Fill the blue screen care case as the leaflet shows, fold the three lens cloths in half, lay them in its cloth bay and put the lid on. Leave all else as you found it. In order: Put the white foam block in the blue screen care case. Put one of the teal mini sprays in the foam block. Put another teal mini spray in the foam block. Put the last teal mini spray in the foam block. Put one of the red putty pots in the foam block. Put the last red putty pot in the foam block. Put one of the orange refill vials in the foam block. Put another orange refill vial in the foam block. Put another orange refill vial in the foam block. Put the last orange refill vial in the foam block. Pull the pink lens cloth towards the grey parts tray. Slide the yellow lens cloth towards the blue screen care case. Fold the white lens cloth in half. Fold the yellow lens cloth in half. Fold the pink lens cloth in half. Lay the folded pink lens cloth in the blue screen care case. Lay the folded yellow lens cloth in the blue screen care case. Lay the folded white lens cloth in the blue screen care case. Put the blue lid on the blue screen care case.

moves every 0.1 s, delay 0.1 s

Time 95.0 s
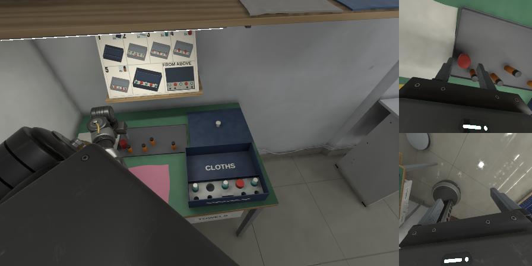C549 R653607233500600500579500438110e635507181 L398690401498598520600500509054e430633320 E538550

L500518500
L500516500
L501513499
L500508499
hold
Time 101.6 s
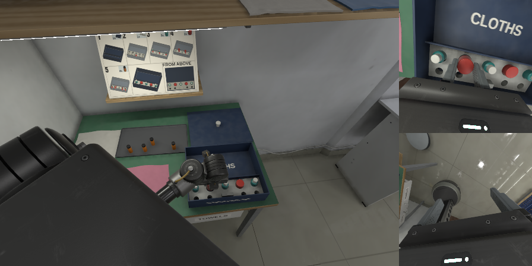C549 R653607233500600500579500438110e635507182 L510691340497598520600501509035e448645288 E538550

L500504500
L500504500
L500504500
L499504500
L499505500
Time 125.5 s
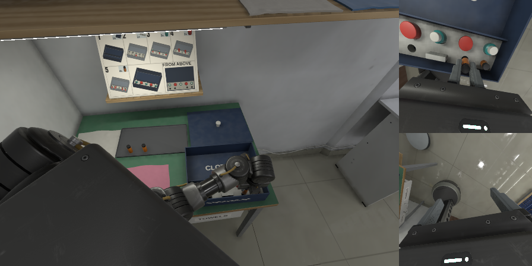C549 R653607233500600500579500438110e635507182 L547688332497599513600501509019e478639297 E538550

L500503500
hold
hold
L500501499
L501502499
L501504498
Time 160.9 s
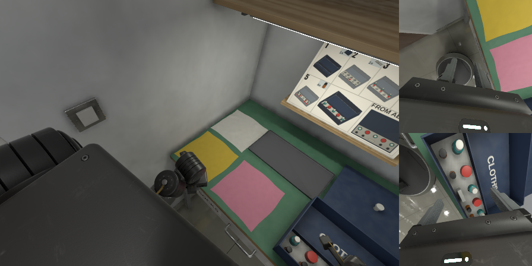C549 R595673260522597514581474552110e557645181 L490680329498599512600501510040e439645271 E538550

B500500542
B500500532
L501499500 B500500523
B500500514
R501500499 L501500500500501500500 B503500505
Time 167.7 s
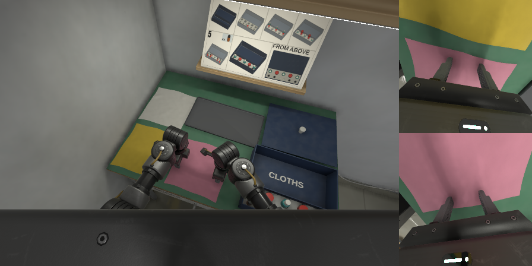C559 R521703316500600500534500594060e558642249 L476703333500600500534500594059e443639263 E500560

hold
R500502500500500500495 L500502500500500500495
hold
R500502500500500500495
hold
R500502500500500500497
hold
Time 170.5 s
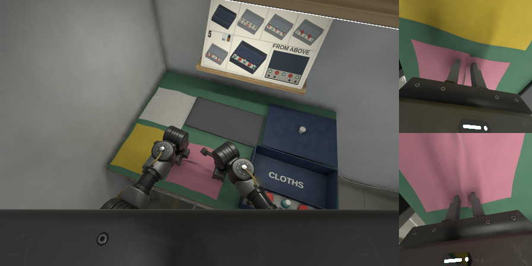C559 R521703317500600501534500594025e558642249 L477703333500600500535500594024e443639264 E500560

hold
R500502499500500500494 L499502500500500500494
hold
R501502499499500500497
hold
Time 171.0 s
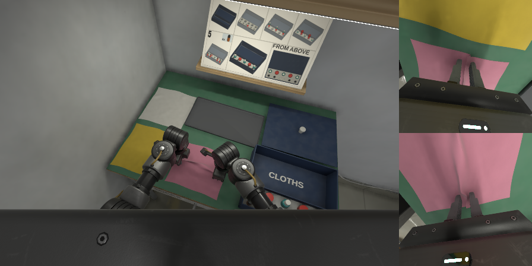C559 R521703316500600501534499594017e558642248 L477703333500600500535500594018e443639264 E500560

R500502499499500500496 L499502499500500500494
hold
R500502499500500500497 L499502499500500500497
hold
R500502499500500500494 L499502499499500500494
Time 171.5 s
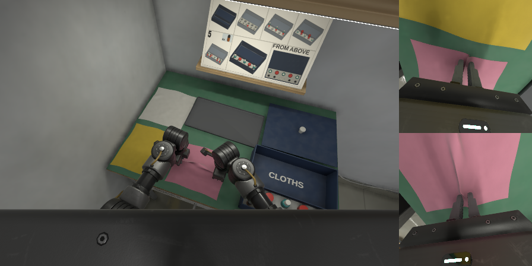C559 R521703316500600500534500594012e558642248 L477703333500600500535500594011e443639263 E500560

R500502499500500500494 L499502499499500500494
R501503499 L499502499
hold
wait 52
R501499499 L499499499
R501497499 L499497499
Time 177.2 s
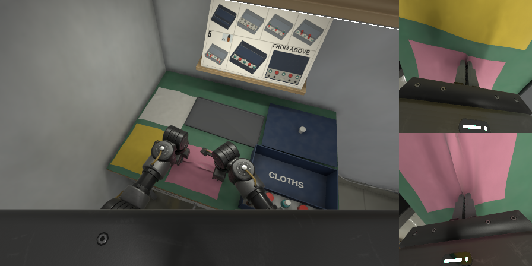C559 R521703316500600501534499594004e558642248 L477703333500600500535500594003e444639263 E500560

R500495499 L499494500
R500493500499500500495 L500493500
R500492500 L500493500
R500492500500500500500 L500492500
R500490500502500500500 L500489500501500500500
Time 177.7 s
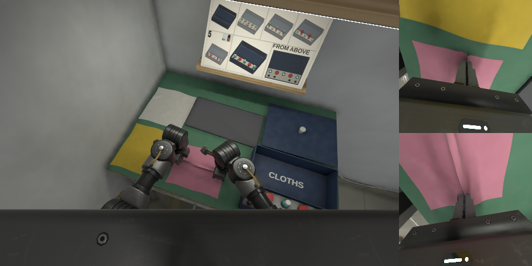C559 R521701316500600500534500594002e557642248 L477701333500600500535500594002e444639263 E500560

R501487501503500501500 L500486501502500499500
R501484501503500502500 L500484501503500499500
R501482501503500502500 L500482501
R501481501504500502500 L500481502503500500500
R501480502504500502500 L501481502503500499500
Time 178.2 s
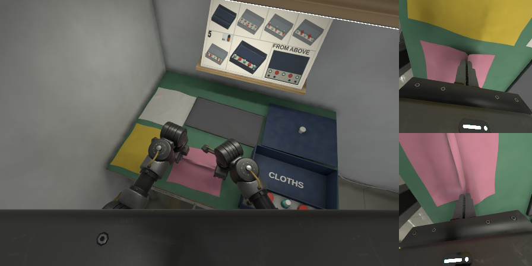C559 R521694317497600504534497594002e557642245 L477694333501600503535497594002e443640261 E500560

R501481502504500502500 L501481502503500499500
R501481501503500502500 L501481502502500499500
R501481501504499502500 L500480502502500499500
R500480502504499502500 L500481502503500499500
R500481502504500502500 L500481502
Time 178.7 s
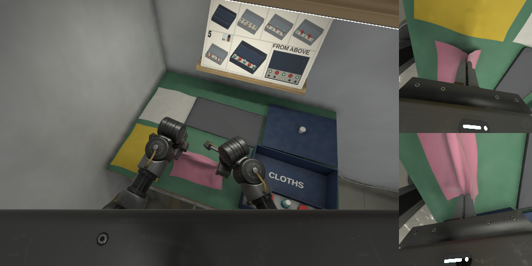C559 R521685317494599510534493594002e557643242 L477685334503600507535493594002e442640261 E500560

R501481502503500502500 L500481502503500500500
R501481501503500502500 L501480502503500499500
R501481501504500502500 L501481501e503500499
R501483501504500502500 L501483501502500499500e504500500
R501486501503500502500 L500487501e503500500
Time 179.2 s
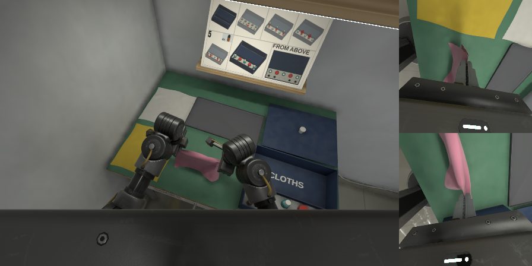C559 R522676318490598516534488593002e555642240 L477676335504599511534488593002e442640260 E500560

R501492501 L500492501
hold
hold
R500500500
hold
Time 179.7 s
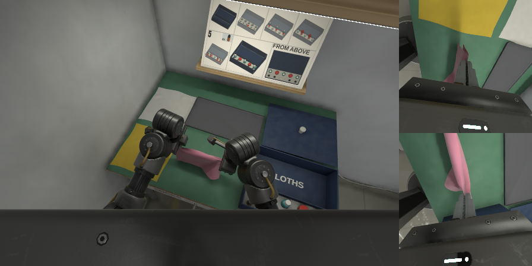C559 R522672318488598519534486593002e554642239 L478672335505599512534487593002e443640261 E500560

hold
hold
hold
hold
hold
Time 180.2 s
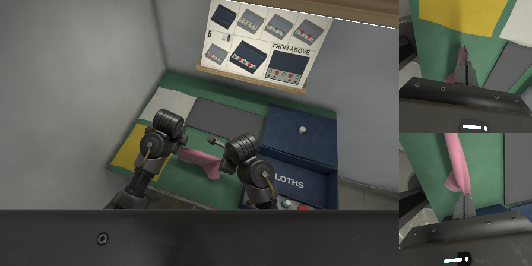C559 R522672318488598519534486593002e554642239 L478672335505599512534487593002e443640261 E500560

hold
hold
hold
hold
hold
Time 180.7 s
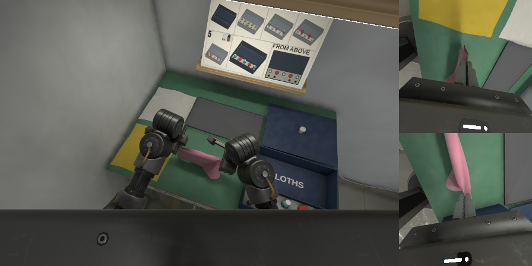C559 R522672318488598519534486593002e554642239 L477672335505599512534487593002e443640261 E500560

hold
hold
hold
hold
hold
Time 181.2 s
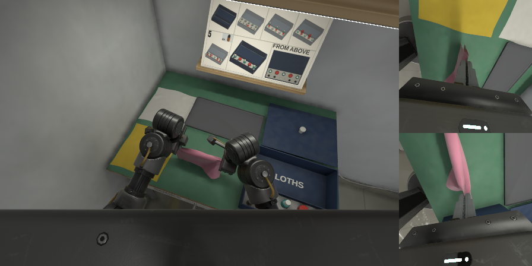C559 R522672318488598519534486593002e554642239 L477672335505599512534487593002e443640261 E500560

R500502503499500498500 L500502503
R500503507498500497500 L500503506
R500505510497500495500 L500505509499500501500
R501505510496501495500 L500505511498500501500
R501506510496501495500 L500506511
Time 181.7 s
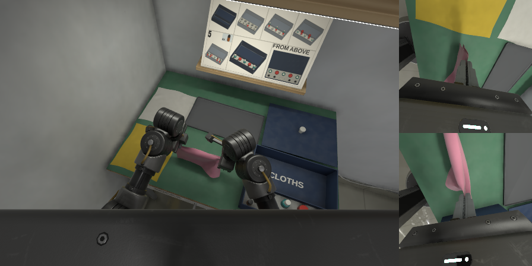C559 R522674321493598516534487593002e555642243 L478673338504599512534487593002e444639262 E500560

R501505510496501495500 L501505510498500500500
R501505510496500495500 L501506509
R502505510496500495500 L501506510498500501500
R502507510496500496500 L501507511
R502508511497501497500 L502507512498500501500
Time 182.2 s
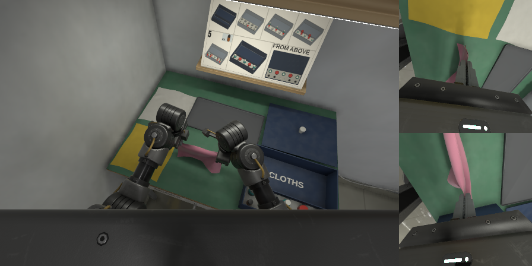C559 R522676326501600509534491594002e555642253 L478676342503600508535491593002e446638267 E500560

R503510512498501499500 L502509511498500501500
R504511512498500500500 L503510512498500501500
R505511513498500500500 L504512512498500501500
R505511513498500500500 L505511513498499501500
R504512513498500501500 L504512513498499501500
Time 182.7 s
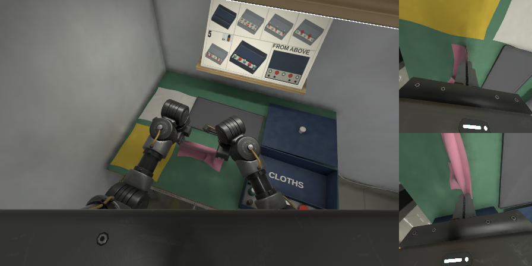C559 R524681332502600505534494594002e554640259 L479681348502600505535495594002e447635274 E500560

R504512512498500501500 L504511513498500501500
R505511512498500501500 L504512512
R505511512498500500500 L504511513498500500500
R505512512498500501500 L504512512498500501500
R504512512 L504511512498500501500
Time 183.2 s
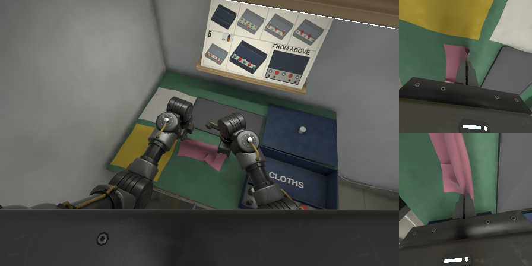C559 R526687337501600501534498594002e552639264 L482687354501600501534499594002e450632281 E500560

R504512510499500500500 L504511510
R503510508 L503510508
R503510507 L502510507
R503510506 L502510507
R503511507 L502511507
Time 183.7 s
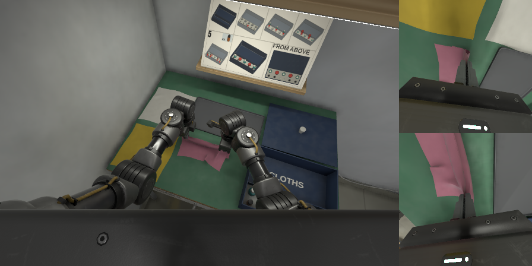C559 R527692342500600500534500594002e552638268 L483692358500600500534500594002e453628287 E500560

R503510507 L503510507
R503511507 L503511507
R503511506 L503510507
R503511506 L502510507
R503510507 L502511506
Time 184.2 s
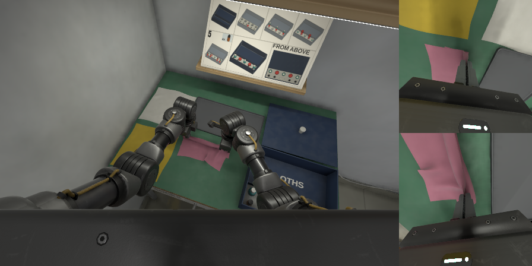C559 R529697345500600500534500594002e553637271 L485697362500600500534500594002e454624292 E500560

R503510507 L502510507
R503509506 L502509506
R502506503 L501505504
hold
hold
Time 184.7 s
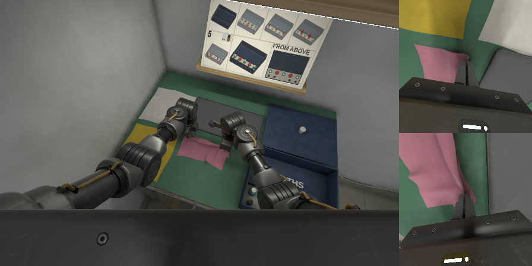C559 R530701347500600500534500594002e554636274 L485701364500600500534500594002e457620297 E500560

hold
hold
hold
Re496500498
hold
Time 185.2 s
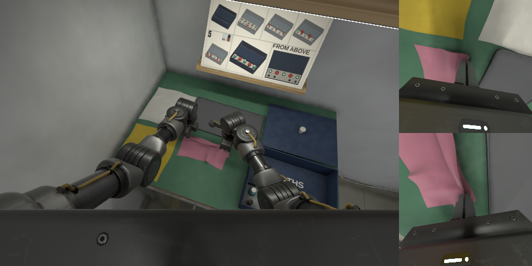C559 R530701347500600500534500594002e554636274 L485701364500600500534500594002e456620297 E500560

Re492500498
hold
Re491499500
hold
R500499498e493499500 L499499499
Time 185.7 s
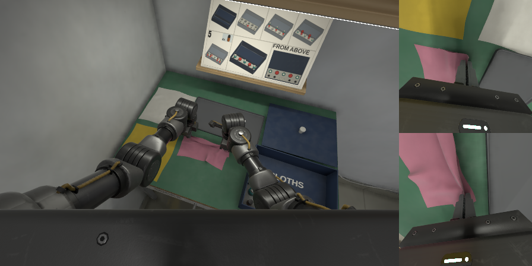C559 R530701347500600500534500594002e551636273 L485701364500600500534500594002e456620297 E500560

R499495495 L498495496
R497490491 L496490492
R496486488 L495486488
R496485486 L494484486
R496484486 L494484486
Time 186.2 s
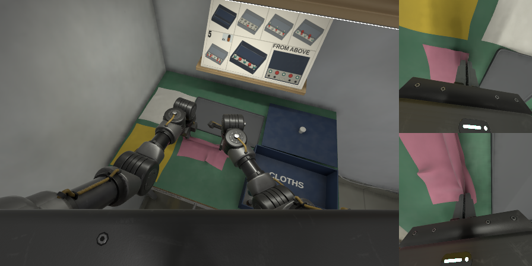C559 R529697344500600501534499594002e550636271 L484697361500600500534500594002e455624292 E500560

R496484486 L494485486
R496484486 L494485486
R496485486 L494485486
R496485485 L494485486
R496486485 L494486485
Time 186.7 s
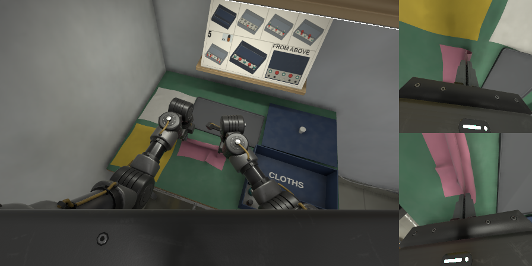C559 R526690337500600501534499594002e555638267 L482690354500600500534500594002e451630283 E500560

R495486484 L494486485
R495487484499500500500 L493487484
R495487483 L493488484
R495488483 L493489483
R495489482 L493489482
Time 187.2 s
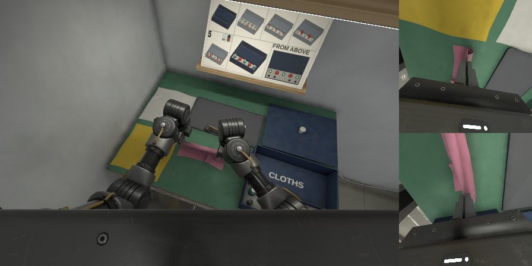C559 R524683330500600500534500594002e559639264 L479684347500600500534500594002e448634276 E500560

R495489482 L493489482
R494489482 L493489482
R494489482 L493489483
R495490483 L493490483e498505485
R495490484 L494490484
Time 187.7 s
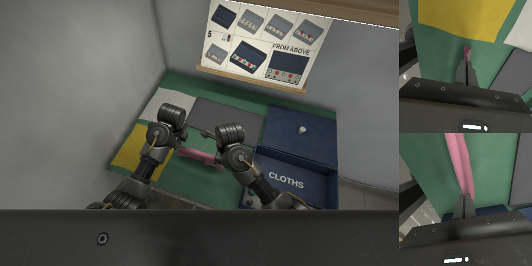C559 R521678322500600500534500594002e563640261 L476678339500600500534500594002e446637269 E500560

R496492486 L495492486
R497494490 L496494490
hold
R500499499
L499500501
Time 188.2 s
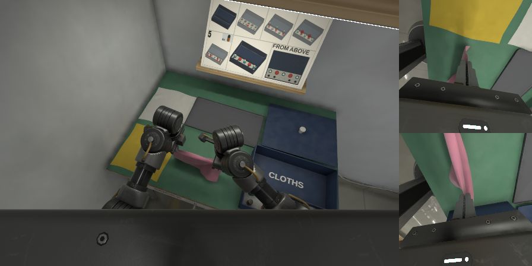C559 R519675317500600500534500594002e565641260 L474675334500600500534500594002e445639264 E500560

hold
hold
hold
hold
hold
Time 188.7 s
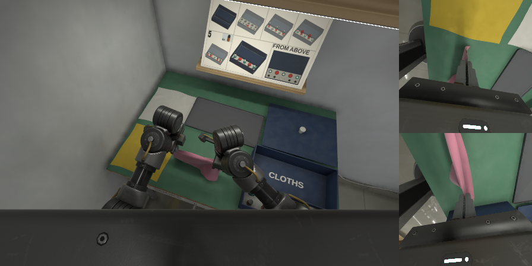C559 R519675317500600500534500594002e565641260 L474675334500600500534500594002e445639264 E500560

hold
hold
hold
hold
hold
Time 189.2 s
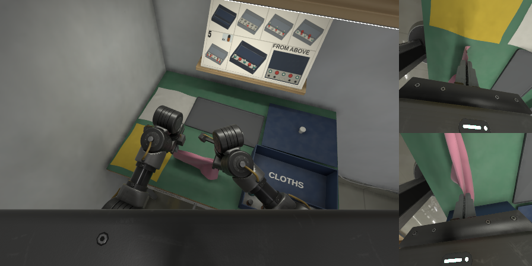C559 R519675317500600500534500594002e565641259 L474675334500600500534500594002e445639264 E500560

hold
hold
hold
hold
hold
